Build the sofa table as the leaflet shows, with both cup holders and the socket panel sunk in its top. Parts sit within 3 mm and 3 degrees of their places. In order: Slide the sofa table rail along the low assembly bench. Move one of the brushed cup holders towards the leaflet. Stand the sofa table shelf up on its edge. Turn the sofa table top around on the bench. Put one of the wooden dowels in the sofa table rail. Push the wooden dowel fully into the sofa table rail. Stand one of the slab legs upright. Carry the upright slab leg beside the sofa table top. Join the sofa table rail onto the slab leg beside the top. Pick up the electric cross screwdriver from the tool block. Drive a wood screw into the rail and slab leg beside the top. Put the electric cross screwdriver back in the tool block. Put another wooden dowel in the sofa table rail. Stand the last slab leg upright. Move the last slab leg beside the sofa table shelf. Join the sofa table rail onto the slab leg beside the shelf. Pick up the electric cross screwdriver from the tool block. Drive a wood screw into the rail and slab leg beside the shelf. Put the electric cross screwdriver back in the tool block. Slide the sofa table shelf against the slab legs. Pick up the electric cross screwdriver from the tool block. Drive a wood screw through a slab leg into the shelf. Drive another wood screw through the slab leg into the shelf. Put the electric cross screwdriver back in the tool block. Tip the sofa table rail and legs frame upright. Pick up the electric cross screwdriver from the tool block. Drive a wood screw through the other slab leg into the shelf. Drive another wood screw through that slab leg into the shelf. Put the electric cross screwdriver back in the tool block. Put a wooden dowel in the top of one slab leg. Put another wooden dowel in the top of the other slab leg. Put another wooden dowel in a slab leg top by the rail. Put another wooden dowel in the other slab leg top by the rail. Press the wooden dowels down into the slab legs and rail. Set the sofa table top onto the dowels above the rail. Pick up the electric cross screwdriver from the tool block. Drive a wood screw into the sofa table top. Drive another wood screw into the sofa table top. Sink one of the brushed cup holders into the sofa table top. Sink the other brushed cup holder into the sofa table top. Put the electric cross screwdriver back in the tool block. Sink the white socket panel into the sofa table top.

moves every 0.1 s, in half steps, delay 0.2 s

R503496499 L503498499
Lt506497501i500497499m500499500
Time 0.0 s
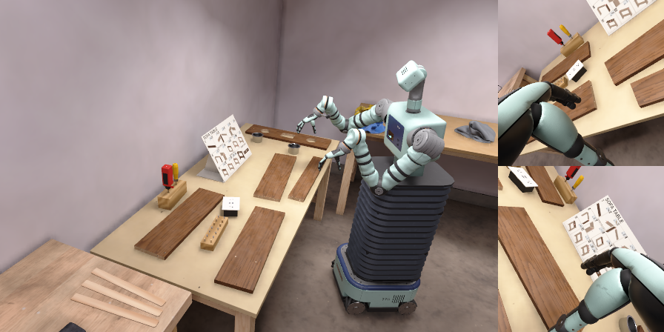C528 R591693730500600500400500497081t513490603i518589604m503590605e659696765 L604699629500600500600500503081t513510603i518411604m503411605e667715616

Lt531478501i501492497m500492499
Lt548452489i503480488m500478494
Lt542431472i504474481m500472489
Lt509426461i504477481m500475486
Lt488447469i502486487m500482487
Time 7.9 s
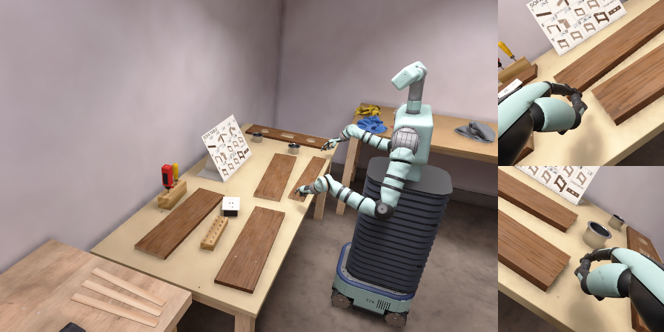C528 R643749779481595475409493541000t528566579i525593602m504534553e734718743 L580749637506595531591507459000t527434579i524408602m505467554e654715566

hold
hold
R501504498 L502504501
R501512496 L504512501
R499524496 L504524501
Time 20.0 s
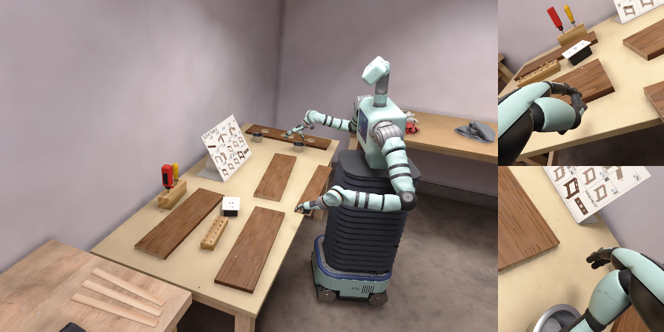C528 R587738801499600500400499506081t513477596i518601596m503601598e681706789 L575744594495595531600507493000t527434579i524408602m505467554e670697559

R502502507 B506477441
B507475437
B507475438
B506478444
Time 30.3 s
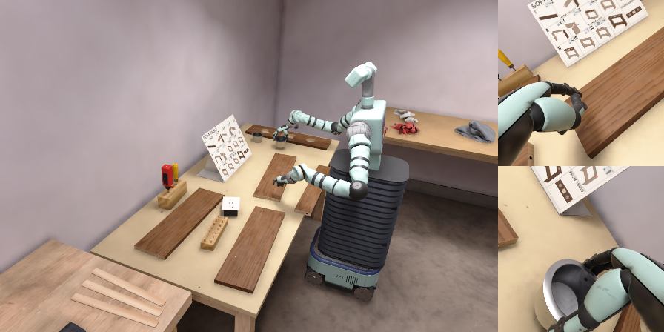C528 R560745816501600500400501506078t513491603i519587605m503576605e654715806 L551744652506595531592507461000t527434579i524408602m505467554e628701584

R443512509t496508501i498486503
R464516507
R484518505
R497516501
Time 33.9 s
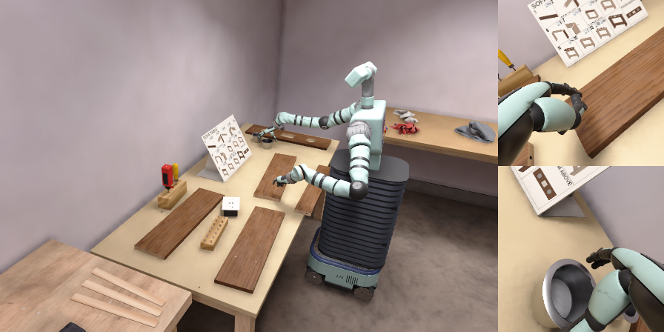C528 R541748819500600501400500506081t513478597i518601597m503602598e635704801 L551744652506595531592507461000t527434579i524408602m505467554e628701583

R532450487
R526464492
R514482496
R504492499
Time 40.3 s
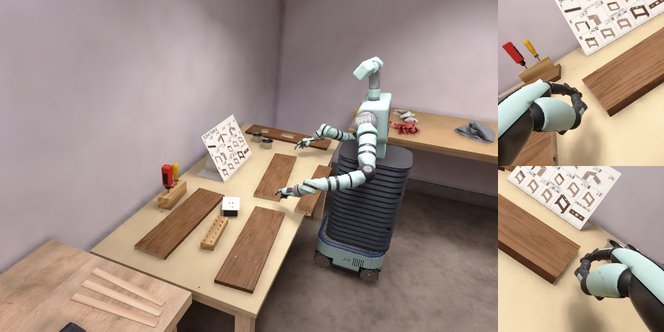C528 R599750783475594475406482528000t528565579i524593601m505534554e698736813 L554751634493594535594517472000t527434579i524408602m505467554e648700622

L502496501
R502498501
R502504501 L501504503
R503514499 L503512505
R501528498 L504524506
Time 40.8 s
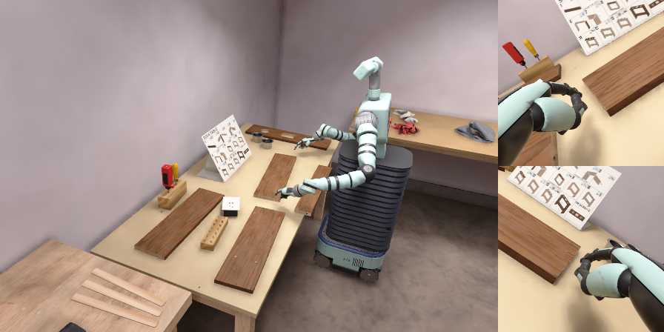C528 R598751783475594475406482528000t528565579i524593601m505534554e698736813 L554751634493594534594517472000t527434579i524408602m505467554e648700622

R501536496500502500500 L504534508
R500538494 L503538509
R499536491 L505534512
R500526487 L507522517
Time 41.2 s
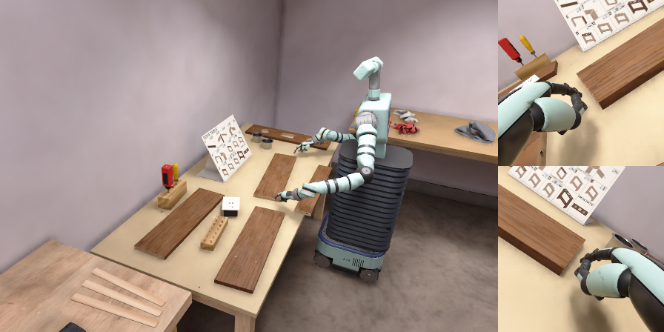C528 R598758782475594475406482529000t528565579i524593601m505534554e699736813 L554758636493594535594517472000t527434579i524408602m505467554e648704625

R499514485 L509510518
R497504482e486498498 L509504518
R497498484e484496505 L506498519
R498498487i501499501e485496508 L505496516
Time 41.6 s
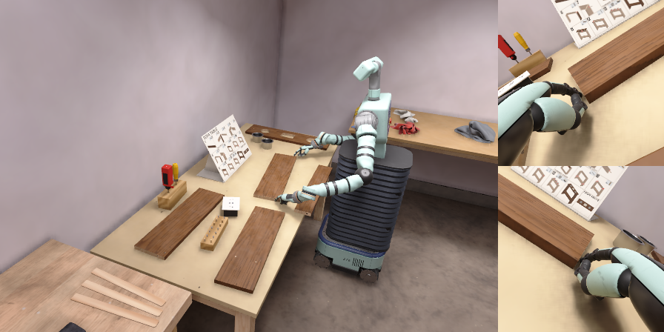C528 R597763779475594475406482529000t528565579i524593601m505534554e699737811 L555763639493594534594517472000t527434579i524408602m505467554e648707627

R497498489i502499501e485498508 L504498514i502500500
Ri506498501e487498506 Li505500500
hold
Ri508498500 Li508501501
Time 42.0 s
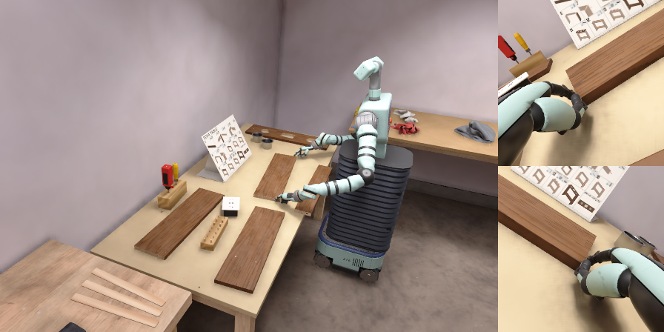C528 R597763777474594476406482530000t528565579i518593602m505534554e697736812 L556763641492594534595518473000t527434579i517407601m505467554e650707627

Ri509498500 Li509501501
Ri510498501
L504498508i510501500
R495492496500494500500i510498501 L508492509i511500500
R488486498500490500500i511498500 L514486509499500502500i512501500
R480474504499486502500i512499500 L520474509501496504500
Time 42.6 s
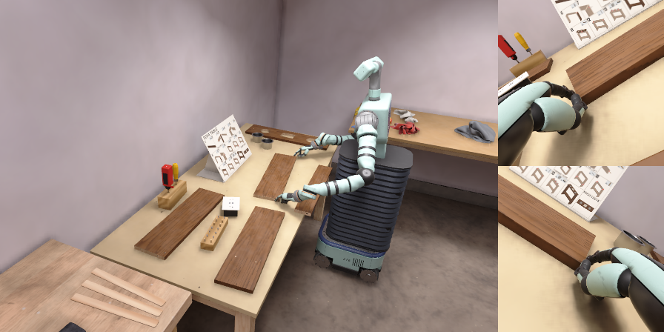C528 R597763777474594476407482531000t528565579i519593602m505534554e697736812 L556763641492594534595518474000t527434579i518407602m505467554e650708627

R472464508500484506500 L528464511502496507500i513501499
R463456511501480509500i513500499 L532456512501492509500i514501499
R453452510501478509500i513499499 L534452513501490509500i515502500
R446452512501478509500i514499499 L531452514501490509500
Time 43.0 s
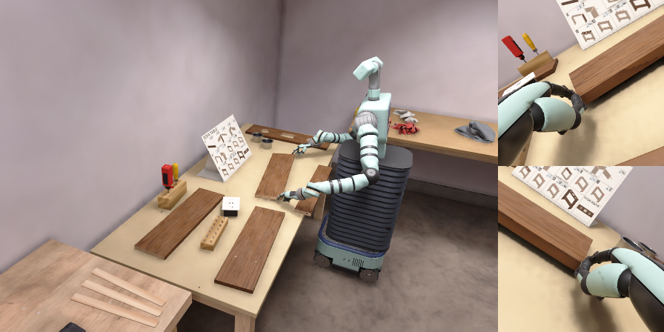C528 R592759780474593475405480526000t528565579i519591603m505534554e693734817 L559759641488593534596520479000t527434579i518407602m505467554e657705624

R443452509501476509500i515500499 L526454517501490511500i515502500
R439454506499476508500 L522458518501490511500i515502499
R439456501499478510500i515500499 L517458518501492509500i516503499
R437458499501480511500 L507460517501494509500
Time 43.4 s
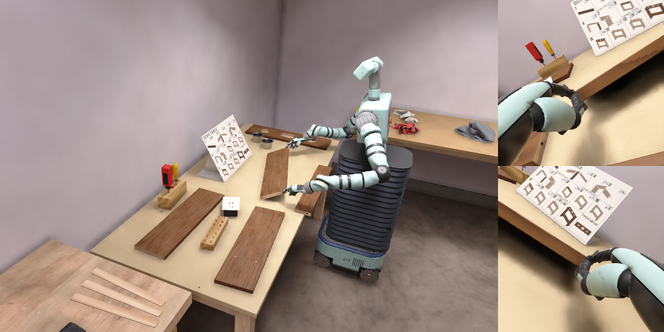C528 R581750784472592474404475514000t528565579i520591602m505534554e681728825 L565750642478592532596526492000t527434579i520407602m505467554e668700621

R437460494501480509500 L495462515499494508500i516504500
R435460492501482504500i515499499 L481462515499498504500i516503500
R438458490498486499500i515499498 L468460515501502498500i517503500
R441460487499490491500i516499498 L460462514501504490500i517504499
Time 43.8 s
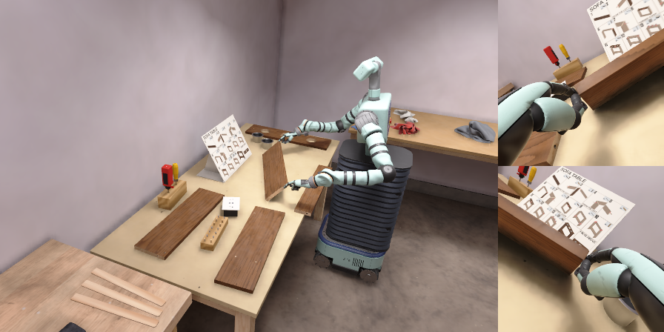C528 R566742786470591471405470503000t528565579i521593602m505534554e668720830 L566742643470591530595531503000t527434579i522408601m505467554e673700622

R446462485501492484500i516498498 L452464512499506483500i517504499
R452464485502492475500i516497499 L452468512500508475500e413454476
R457468484501492471500i517498499 L456470513501508471500
R465472484500492473500i518499499 L462476513500508473500
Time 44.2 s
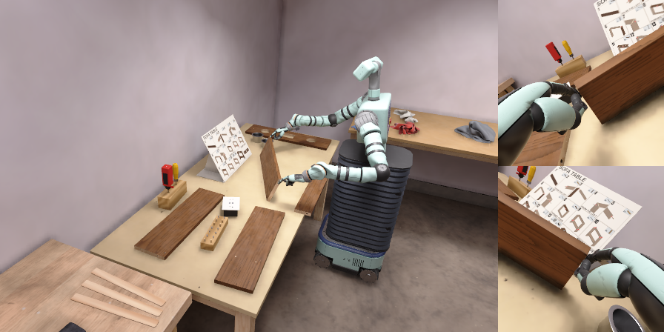C528 R552736787478593469403478501000t528565579i521593601m505534554e653708829 L557735643476593530597523506000t527434579i524408602m505467554e662696619

R473478485500490479500i518498499 L471480512499508477500
R484482484501490485500i518496500 L482484511499508485500
R493484483501492492500i518494500 L490488511501508492500
R499488483499490497500 L496490511499508496500i515507500
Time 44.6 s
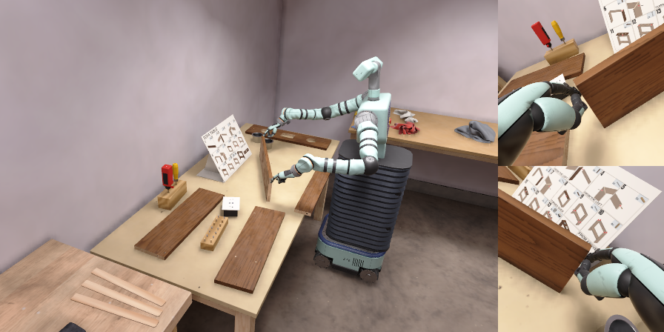C528 R544732787499595469400500501000t528565579i522596600m505534554e639694821 L549732643497595531600501506000t527434579i524406601m505467554e646685616

Ri518492501 Li515506500
Ri519492501
Ri519491501 Li515505500
Ri519491501
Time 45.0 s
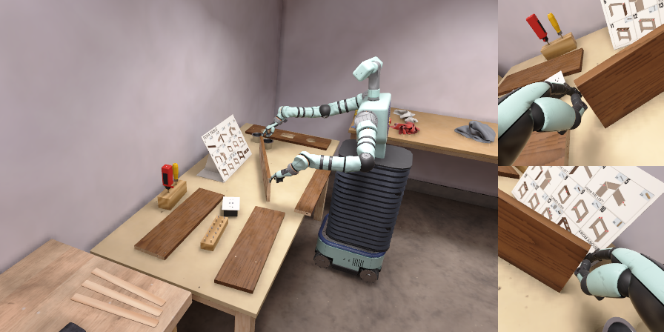C528 R542731787504595470400505501000t528565579i522595600m505534554e636690818 L547731642502595530600496507000t527434579i524408602m505467554e642682616

R507494485 L503496511502508501500
R506494487i519491500 L503496509
R506496489i519491500 L502498507i515504499
R505496491 L503498505
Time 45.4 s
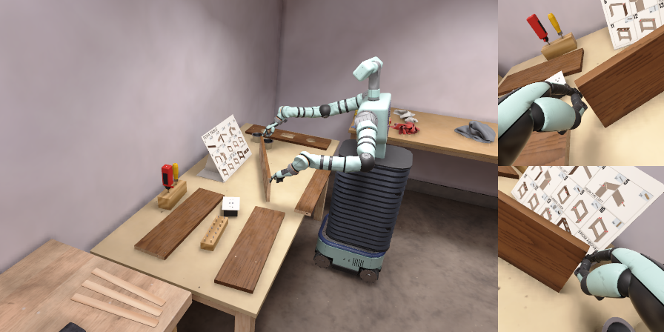C528 R542731787504595470400504501000t528565579i523593602m505534554e636690818 L547731642501595530600496507000t527434579i525409603m505467554e642682616

R507496490i517493499 L503498503i513503499
R508496488 L503498505i513503499
R506496487i515494499 Li511502499
Ri513494499 Li510502499
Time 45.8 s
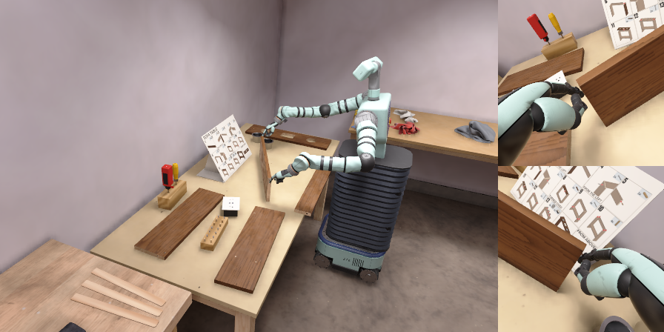C528 R542732788504595470400504501000t528565579i529591602m505534554e636690819 L547731641501595530600497506000t527434579i528409602m505467554e642683616

Ri512495499 Li510502499
Ri511496499 Li509502499
Ri511497499
Ri510498499 L503496509
R506494487 L504496508
R506494489i509499499 L504496506i509503500
R506494494i508499499 L503496503
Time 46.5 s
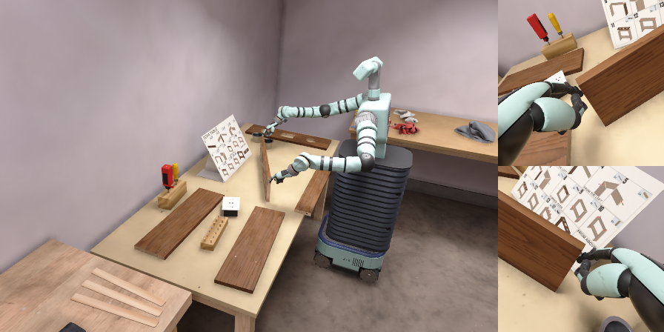C528 R542732788504595470400504500000t528565579i530590603m505534554e636690819 L547731641501595530600497506000t527434579i527408602m505467554e642683616

R505494497i507500498 L503496499i508503500
R504492501i507501498 L503494497
R504488506i505502498 L504490493i505502500
R505480512i503502499 L504480487i503501500
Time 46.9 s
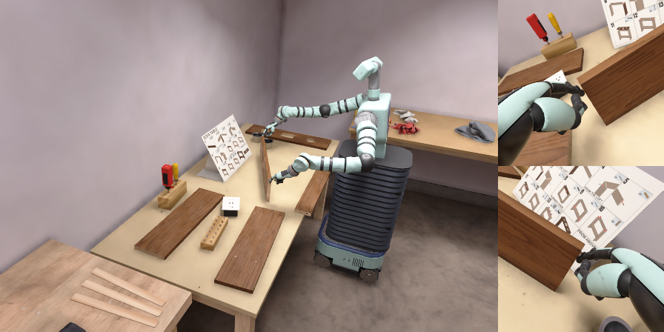C528 R542732789504595470400504499000t528565579i531589602m505534554e636690819 L547731640502595531600496505000t527434579i531409602m505467554e642683616

R505464516 L506464483i501500500
R505436516i495502501 L504436487i494498500
R503420509i492501501e493462517 L502422492i492498500
R502430507500500500500 L503432497
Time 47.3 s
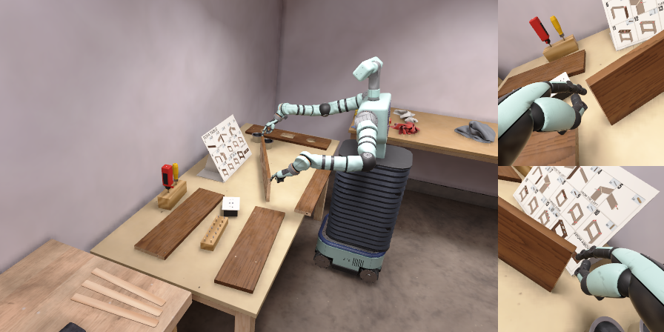C528 R542726792504595469400504497000t528565579i534591601m505534554e636689821 L547726637502595531600497503000t527434579i534410602m505467554e643681615

R503452503i494500500 L502450501i495499500
R504476501 L502474501
hold
hold
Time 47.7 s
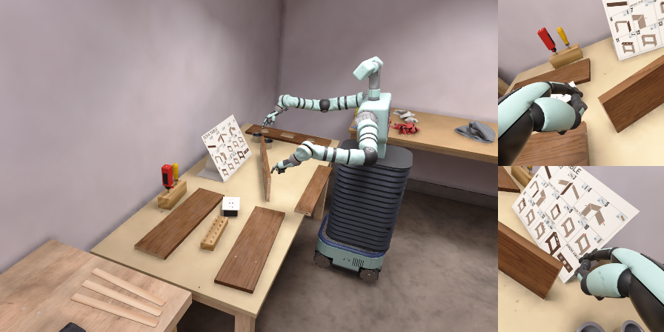C528 R542713793504595469400504497000t528565579i525592602m505534554e635682824 L547713636502595531600497503000t527434579i525408602m505467554e643674614

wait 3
R506496502 L506494502
hold
R504496501
hold
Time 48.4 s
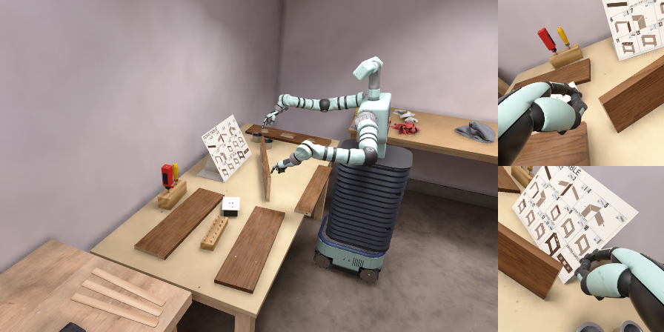C528 R542713793505595469400504497000t528565579i524592602m505534554e635682824 L547713636502595531600496503000t527434579i524408602m505467554e643673614

hold
R509498505 L505498512
R515502511 L508502526499502502500
R522506522499502502500 L515504545499504502500
R530508531499504502500 L520506561502506501500
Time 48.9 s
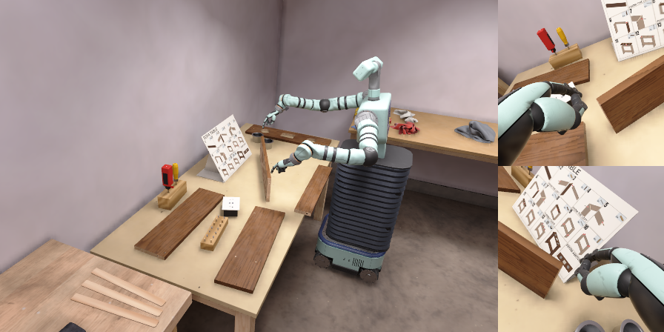C528 R543713793504595469400504497000t528565579i524592602m505534554e635682825 L548713638502595531600497503000t527434579i524408602m505467554e643673614

R538512538499504502500 L525512579501508503500
R543516543499504502500 L529516591501508503500
R546516546501504503500 L531516598501508503500
R546516546501504503500 L531514600501510503500e481510506
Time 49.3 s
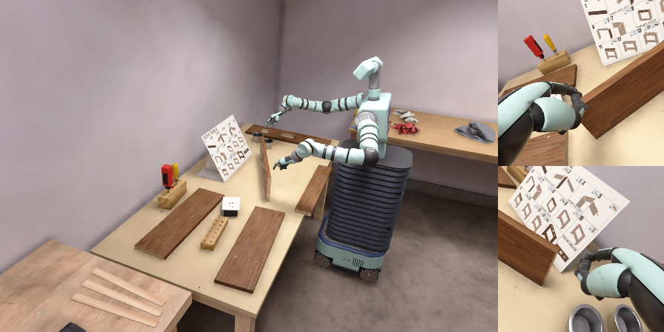C528 R550716800502595469400502500000t528565579i524592602m505534554e641688833 L552716653502595531600498498000t527434579i524408602m505467554e644674613

R547518549499504502500 L531516600501510503500e476516509
R547518549499504502500 L531516600503510503500
R546518546499504502500 L530516602503510503500
R546518546499504502500 L531516600501508503500
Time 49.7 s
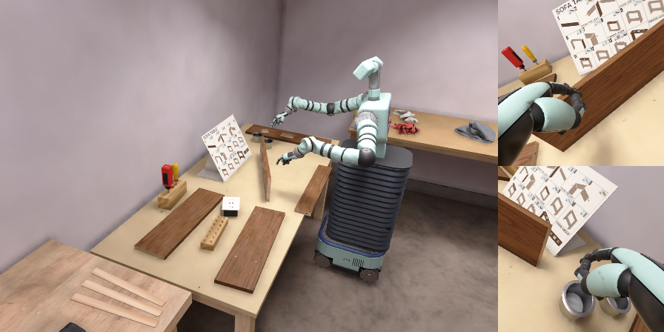C528 R560721811498595470400499504000t528565579i524592602m505534554e652694843 L558721675503595531600500491000t527434579i524408602m505467554e641676615

R547518549499504502500 L531516600501508503500
R547518549500504500500 L529516600501510503500e451554535
R545518548500504500500 L529516600501510503500e452566543
R545518548499504502500 L530516602502510501500
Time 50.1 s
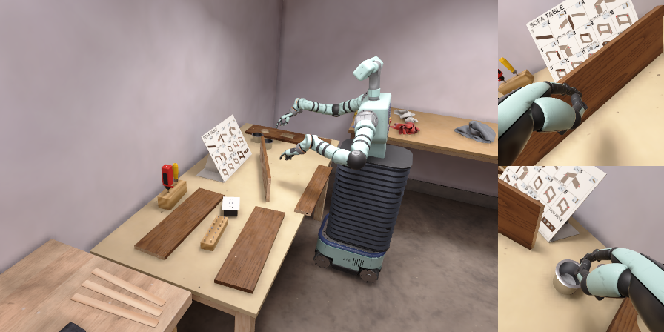C528 R570725822496595470400498507000t528565579i524592602m505534554e664699850 L565725698503595531599502485000t527434579i524408602m505467554e632681619

R548516547499504502500 L530516602503510503500
R548518547499506502500 L531518600503510503500
R546518546501506503500 L531516598501508503500
R546518546501504503500 L529516600501508503500
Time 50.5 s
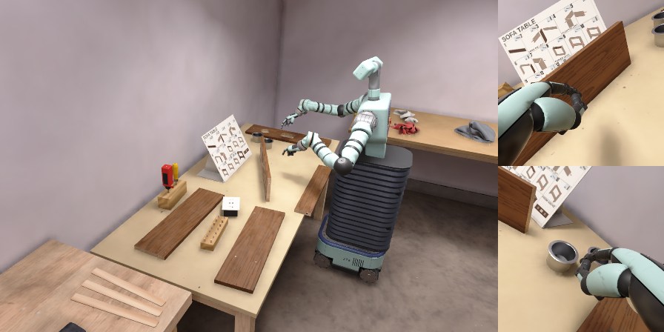C528 R580730832493595470401496511000t528565579i524592602m505534554e676701856 L571730720503595532597504478000t527434579i524408602m505467554e622696630

R546518546499504502500 L529516600501510503500
R546518546499504502500 L531516600501510503500
R546518546501504503500 L531518598501510503500
R546518546501504503500 L529518598501510503500
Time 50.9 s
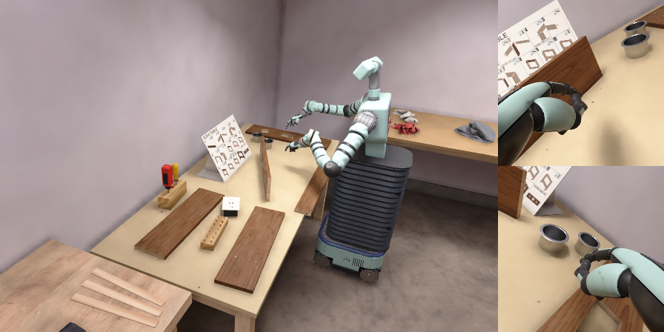C528 R590735843490595471401494515000t528565579i524592602m505534554e689702860 L577734743504595532595506471000t527434579i524408602m505467554e615711648

R547518544499504502500 L529516598501508503500
R546516546499506502500 L529516598501508503500
R546516546501506503500 L529518598503508503500e493516586
R545518544501504503500 L527518597503508503500
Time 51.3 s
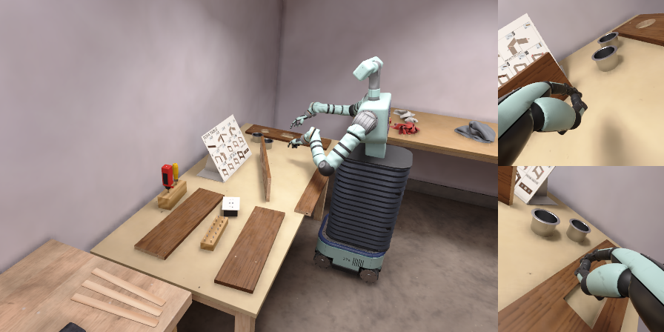C528 R600739854487595471402492518000t528565579i524592602m505534554e700702862 L584739766504595532593508464000t527434579i524408602m505467554e613720669

R545518544501504503500 L527516597501510503500
R545518544499504502500 L527516597502510501500
R547518544499504502500 L528518595504508501500e501492580
R545516544501506503500e532504491 L528518595503508503500e501486580
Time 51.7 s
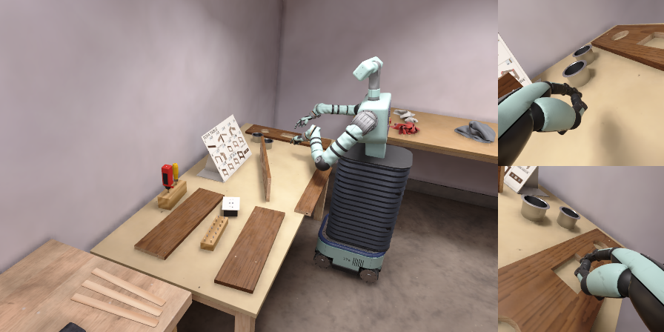C528 R610744864484595472403490521000t528565579i524592602m505534554e711701862 L590743789505595532590510458000t527434579i524408602m505467554e612723689

R545516544501506503500 L526518595503508503500e507484582
R543516541501504503500 L525518590503508503500e510480581
R536514537 L522514576502508501500e509478570
R531510529500502500500 L516510562502506501500e509480557
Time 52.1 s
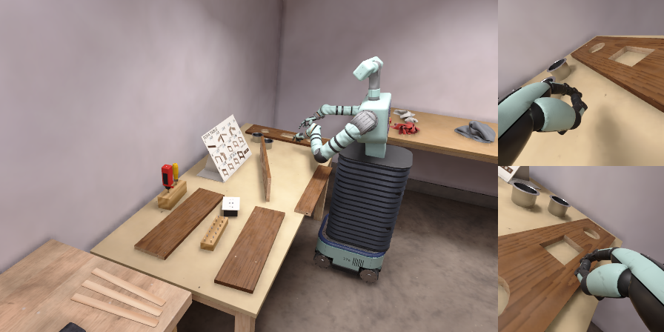C528 R619748875481594473404488525000t528565579i524592602m505534554e719701861 L596748811505594533587512452000t527434579i524408602m505467554e613721708

R521506519500504500500 L512506542e508484540
R513502511 L507504523502502501500
R508498502 L501500509
L500498500
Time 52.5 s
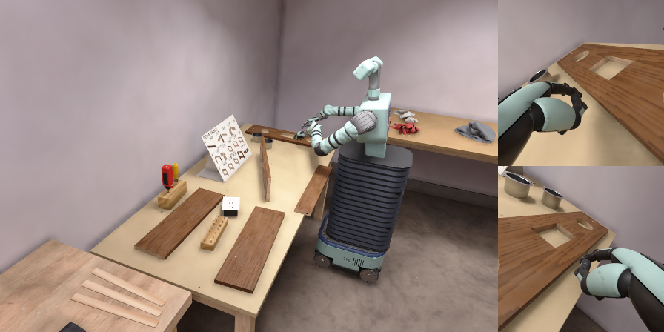C528 R625751881480594473405487527000t528565579i524592602m505534554e723701860 L600751824505594533585513449000t527434579i524408602m505467554e615716721

hold
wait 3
R497496495 L497498495
hold
hold
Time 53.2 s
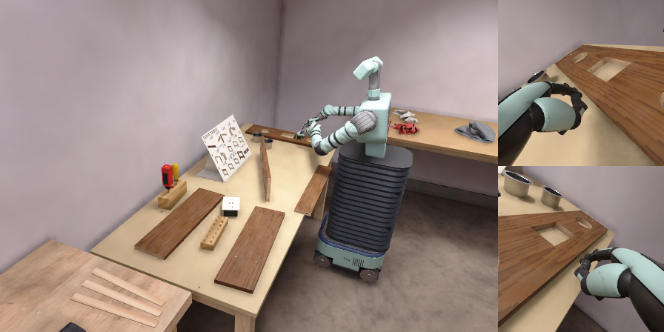C528 R626751882480594473405487527000t528565579i524592602m505534554e723701860 L600751825505594533585514448000t527434579i524408602m505467554e616716723

hold
R501502496 L501504498
R499510496 L503512499
R500520494 L502522501
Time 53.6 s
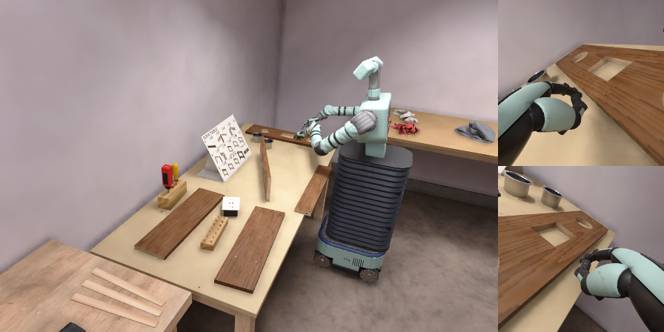C528 R625751881480594473405487527000t528565579i524592602m505534554e723701860 L600751825505594533585513448000t527434579i524408602m505467554e615716723

R500530494 L503530503
R499534491 L505532504
R495530488 L504530506e498492512
R494520486 L506520508e493484517
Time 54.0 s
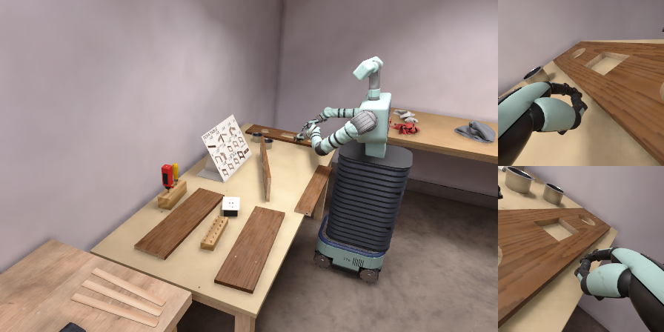C528 R625757881480594473405487527000t528565579i524592602m505534554e722704858 L600757825505594533585513448000t527434579i524408602m505467554e617716723

R495510484 L506510513e498484520
R495502482 L508502513e501484521
R495498482 L508496513e500484521
R495498482 L509496511e496484518
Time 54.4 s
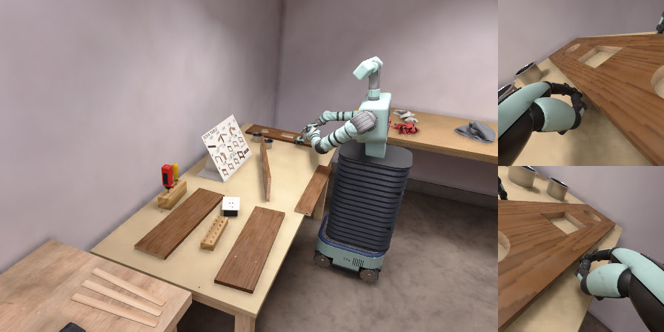C528 R624762878480594473405487527000t528565579i524592602m505534554e720708856 L601762828505594533585514448000t527434579i524408602m505467554e617714727

R494500486i504500500 L508498509i505499500e495486515
Ri507500500 L504498508i507499500
R497500491500496500500 L504498506i509499500
Ri509500500 Li510499499
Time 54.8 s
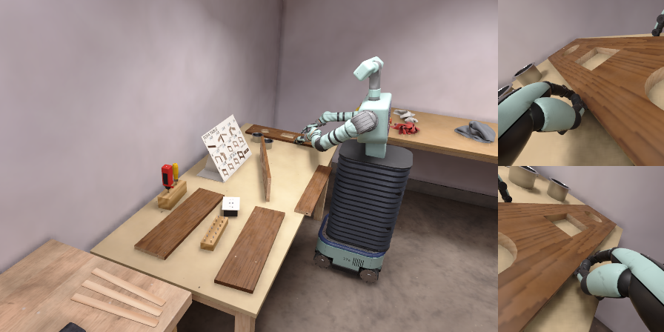C528 R623762876479594474405487528000t528565579i518592602m505534554e721708856 L602762830504594533585514450000t527434579i518408602m505467554e616712729

Ri510500500 Li511499499
Ri511499501 Li512498499
R501498485 L506498502501506498500
R506498481i512500500 L506496500499508497500i513498499e485488499
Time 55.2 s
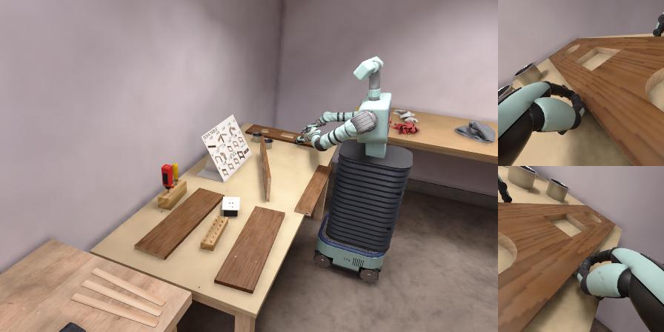C528 R623762876478594474405486529000t528565579i518592602m505534554e721708856 L602762830504594533586514450000t527434579i518409602m505467554e616712730

R513498473i513500500 L506496496499512497500i513498499
R522496463i514497500 L506496489499514497500i514499499e476484490
R530492453499492497500i515493502 L507494483499516497500
R536492447i516491502 L509494484499518497500i514499498
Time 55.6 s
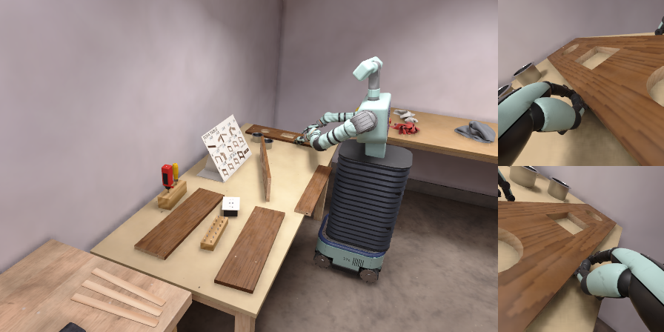C528 R625763874479594474405487530000t528565579i517598600m505534554e723708856 L602762828505594533584513448000t527434579i520408602m505467554e614711728

R537496443i516491503 L509494486499520496500i515499498
R536498442501490498500i518491502 L508494488497520495500
R534498440499490497500i518491502 L509494490497522497500i516498498
R532496439i518491502 L511494491499522497500i517498498
